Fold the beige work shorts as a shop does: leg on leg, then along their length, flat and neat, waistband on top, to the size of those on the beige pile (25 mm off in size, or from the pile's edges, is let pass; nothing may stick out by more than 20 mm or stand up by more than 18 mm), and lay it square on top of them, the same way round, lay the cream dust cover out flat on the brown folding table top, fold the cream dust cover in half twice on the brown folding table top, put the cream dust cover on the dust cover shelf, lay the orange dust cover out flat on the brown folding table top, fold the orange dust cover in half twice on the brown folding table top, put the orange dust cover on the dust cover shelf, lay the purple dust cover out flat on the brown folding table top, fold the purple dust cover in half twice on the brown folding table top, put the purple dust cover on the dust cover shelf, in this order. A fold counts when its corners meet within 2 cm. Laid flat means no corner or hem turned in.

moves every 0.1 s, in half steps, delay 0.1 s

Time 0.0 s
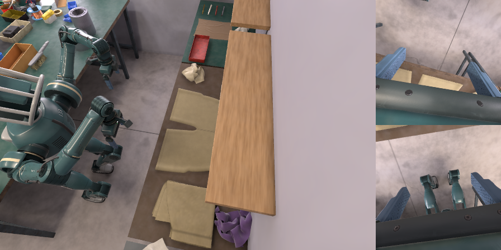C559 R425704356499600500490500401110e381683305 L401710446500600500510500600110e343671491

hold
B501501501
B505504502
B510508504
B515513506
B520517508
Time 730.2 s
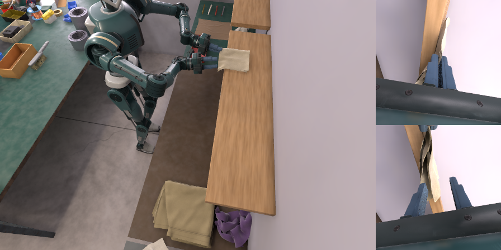C559 R542692463599487493488401501040e467670400 L550691485592511462510401497004e491689581

R515496498
R514498496
R514498496
R514498496
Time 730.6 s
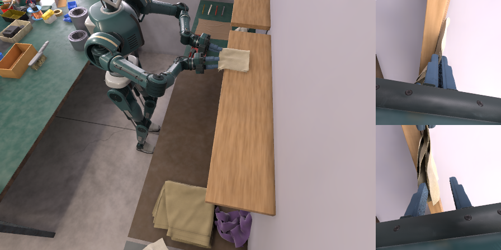C559 R545692462599487493488401501040e467670400 L550691485592511462510401497004e491689581

R512498497
R511500498
R506500499
hold
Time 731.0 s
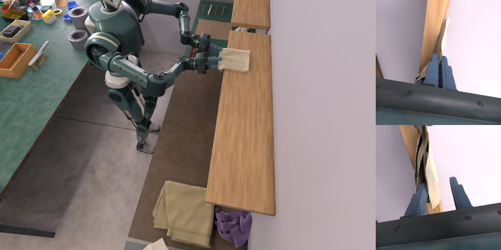C559 R548691462599487493488401501040e468670401 L550691485592511462510401497004e491689581

R502500499
Re503494505
R500500500
hold
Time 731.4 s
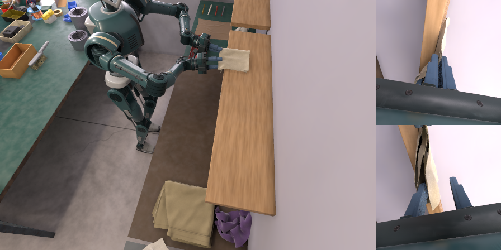C559 R548691462599487493488401501040e468669401 L550691485592511462510401497004e491688581

hold
hold
R498500501499500503495
R497500502500500504500
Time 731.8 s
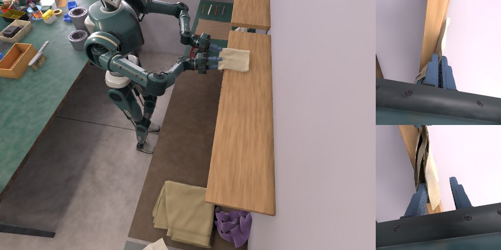C559 R548692462599489493489401501036e468669401 L550691485592511462510401497004e491688581

R496500500500500504500
R497500499500500504495
R496502500500500504500
R496500500500500504495
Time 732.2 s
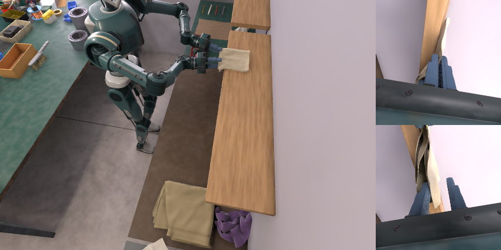C559 R547692462599492493492400501030e467668400 L550691485592511462510401497004e491688581

R496500500500500504500
R497502502500500504495
R498502501
R500500500501500502495
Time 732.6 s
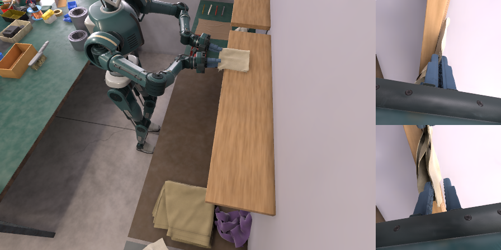C559 R546692462600495493495400501020e467667400 L550691485592511462510401497004e491688581

hold
R500500500500500500495
hold
R500500500500500500497
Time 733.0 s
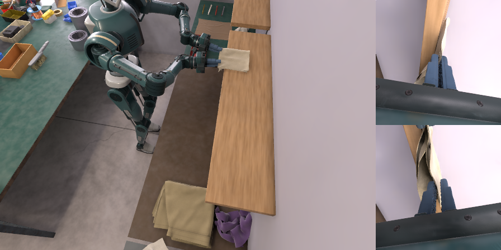C559 R547692462600495493495400501010e467667400 L550691485592511462510401497004e491688581

hold
R498500501500500500497
hold
R500500500
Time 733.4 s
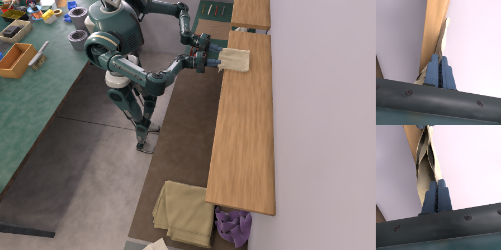C559 R546692462600495493495400501002e467667400 L550691485592511462510401497004e491688581

hold
hold
R500500500500500500505
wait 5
R498498501
R497496502501498502500
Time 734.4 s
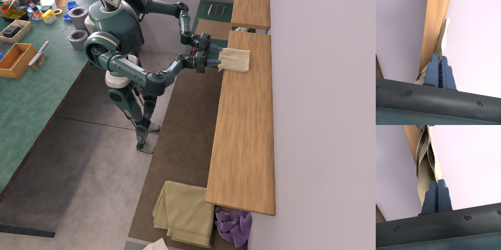C559 R546692462600495493495400501002e467667400 L550691485592511462510401497004e491688581

R495496503
R495496503501496502500
R495496503502496503500
R495496503
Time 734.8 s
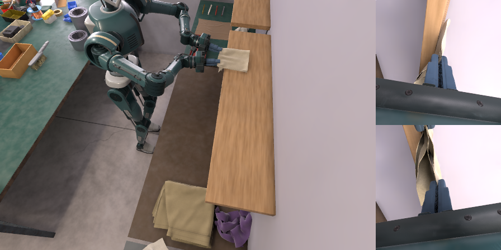C559 R545691463600497495497400500002e466666399 L550691485592511462510401497004e491688581

R495496503501498502500
R497496502499498503500
R497496502499498503500
R497498502501498502500
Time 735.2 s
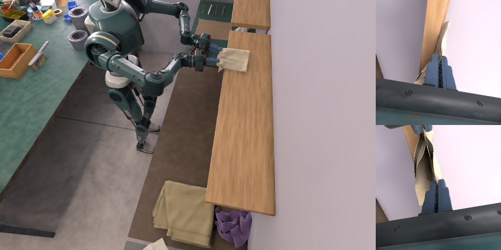C559 R544690463600499497499400500002e466665398 L550691485592511462510401497004e491688581

R498498501
hold
hold
hold
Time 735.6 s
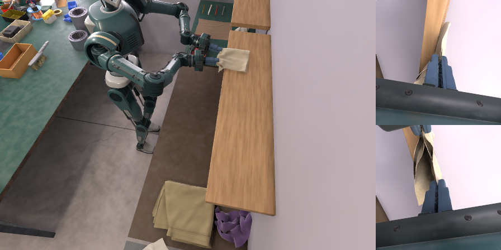C559 R544690464600499498499400499002e466665397 L550691485592511462510401497004e491688581

L500502500500500500540
L500502500500500500540
L498504501498500501540
L498506501498500501540
L498506501500500500532
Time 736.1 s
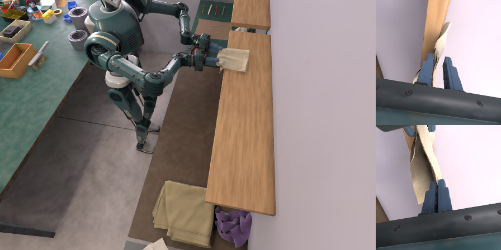C559 R544690463600499498499400499002e466665397 L549692485592511462511401498028e490689581

L500506500
L500504500
hold
hold
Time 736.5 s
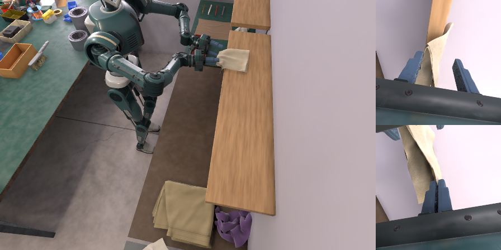C559 R544690464600499498499400499002e466665397 L549693485592511462511401498055e490689581

hold
L490502503
L482502508
L473502513
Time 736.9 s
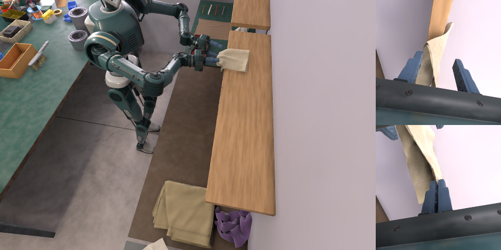C559 R544690464600499498499400499002e466665397 L547693486592511462511401498055e490690582

L468500516498500501500
L474500515500500507500
L481496511503500512500
L490484506504500519500
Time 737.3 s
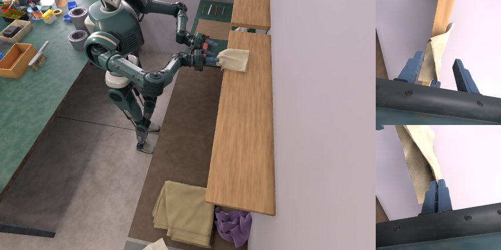C559 R544690464600499498499400499002e466665398 L542693489591515461516401498055e489689585

L495476503504500523500
L497472502503502521500
L496474500503502517500
L498478501503500512500
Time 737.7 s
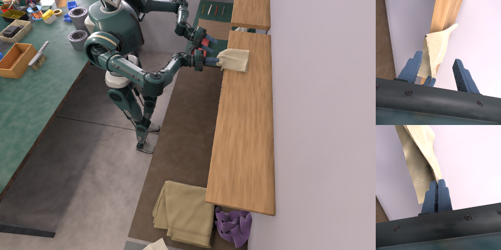C559 R544690464600499498499400499002e466665398 L541687490587530461530405495055e491683585

L500484500502500508500
hold
hold
hold
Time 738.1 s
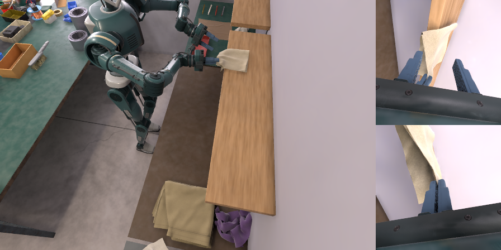C559 R544690464600499498499400499002e466665398 L540685490586533462534406494055e491681585

L504490500501498506495
L511480498503498512500
L520474495505498516495
L528474493505498520500
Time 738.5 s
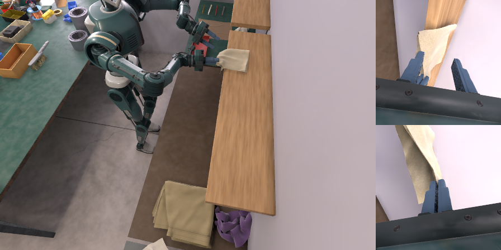C559 R544690464600499497499400499002e466665398 L543682489584541463541409493046e493677582

L534478492507498524495
L540488489507498524500
L544498488506498522495
L546504487504498519500
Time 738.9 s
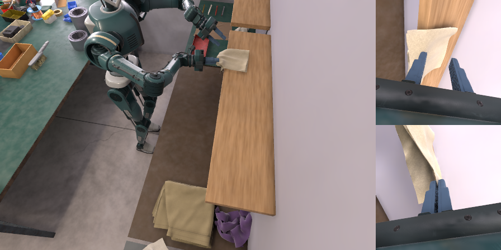C559 R544690463600499497499400499002e466665398 L552679487576556467556418490036e496671576

L548506486505498516495e510478469
R500500500500498500500e500494500 L549508488505498516500e509478464
L549508488505498516495
L546508487505498516500
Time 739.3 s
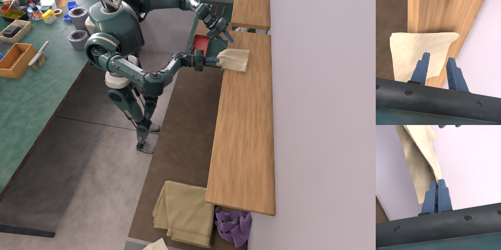C559 R544690463600499498499400499002e466664397 L562680484568566470567426488026e499667568

L544514488504498514495
L542518489503498512500
L537522492502500511495
L528524493502500508500
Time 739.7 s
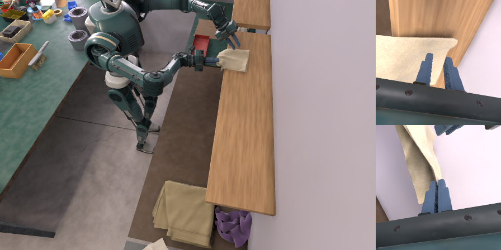C559 R544690463600499498499400499002e466664397 L571684482561574472574434488016e499666559

L519522496501500506495
L511518498
L504510500500500500497
L501504502500500500500
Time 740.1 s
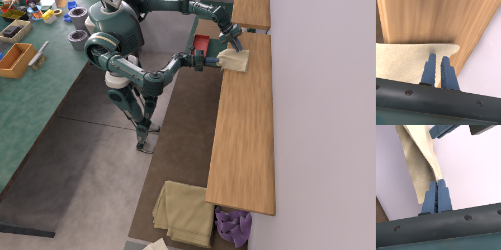C559 R544690464600499498499400499002e466664397 L574688482559576472576436487006e500667556

L500500500500500500497
hold
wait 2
L500502500
L500504500
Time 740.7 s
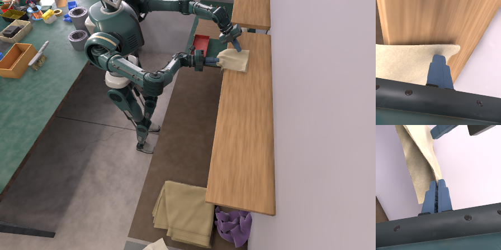C559 R544690464600499498499400499002e466664397 L574688482559576472576436487000e500667556

L502506499
L503508501
L502508499
L502508499
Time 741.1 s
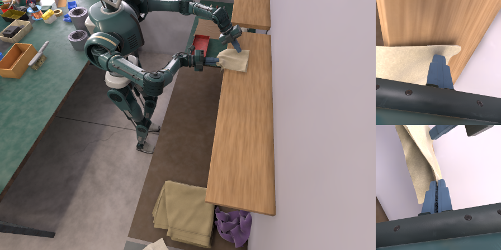C559 R544690463600499498499400499002e466664397 L575690482559576472576436487000e499667556

L502506499
hold
hold
L502502499
hold
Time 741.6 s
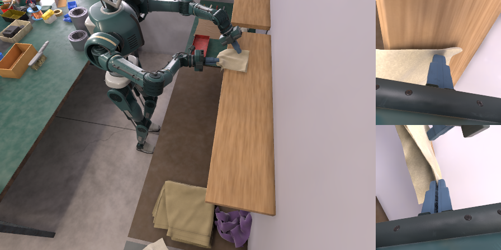C559 R544690464600499498499400499002e466664397 L575691481559576472576436487000e499668556

L500502500
L500502500
L500504500
L500504500
L500506500
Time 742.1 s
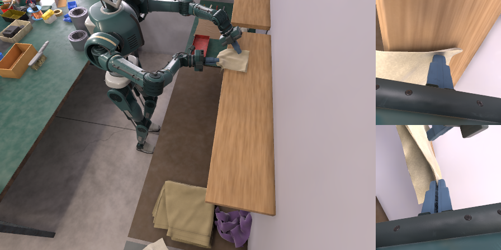C559 R544690463600499498499400499002e466664397 L575691481559576472576436487000e499668556

hold
L501504502
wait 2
R500502500500500500540
R500504500500500500540
R500506500500500500540
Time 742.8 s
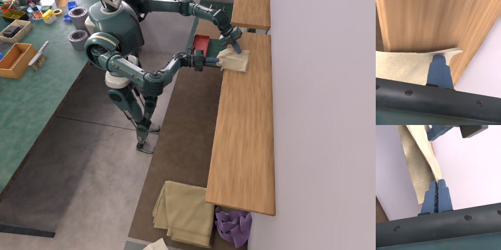C559 R544690463600499498499400499012e466665397 L575691481559575472575436487000e499668556

R500508500500500500540
R499510498500500500540
R499510498500500500540
R502508499501500502540
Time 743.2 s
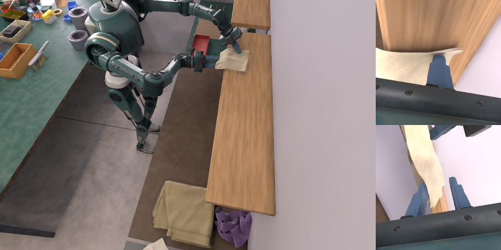C559 R544692463600499498499400499048e466666397 L575691481559575472575436487000e499668556

R502506499501500502532
R500504500
hold
hold
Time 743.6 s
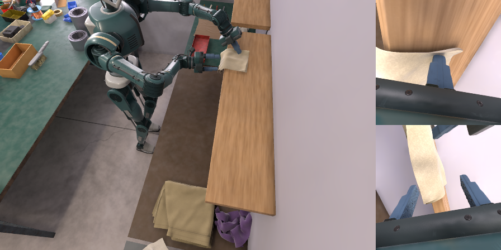C559 R544693463600500498500400499080e465666397 L575691481559575472575436487000e499668556

hold
R496502500
R488502500499498503500
R481502499499496505500
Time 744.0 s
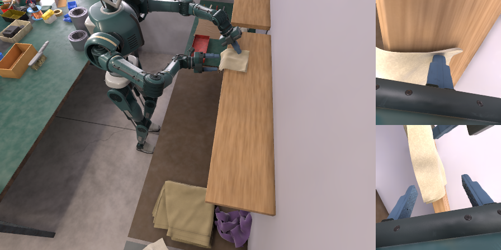C559 R542693463600501499501400499080e465666397 L575691481559575472575436487000e499668556

R478500499501496506500
R477502500501496506500
R479502500501496506500
R486502499500496504500
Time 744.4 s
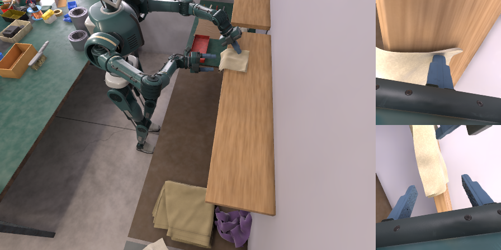C559 R537693463600506503506400498080e463665393 L575691481559575472575436487000e499668556

R491502501
R496502500
hold
hold
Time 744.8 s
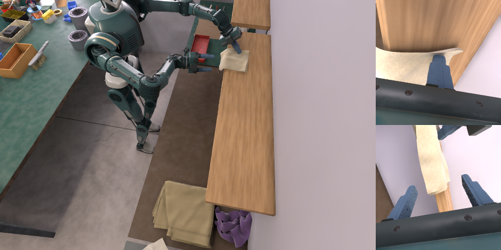C559 R536694463600506503506400499080e462665393 L575691481559575472575436487000e499668556

R501494497501500506495
R501488497503498512500e493472492 Le500500500
R500478496504496519495
R500474496506496522500
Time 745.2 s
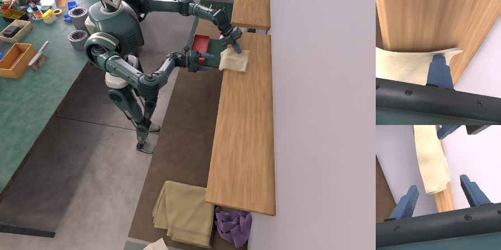C559 R536691462599514505514401497071e460660391 L575691481559575472575436487000e499668556

R499472494508496526495
R499472494506496527500
R499474494504496523495
R498476497504498519500
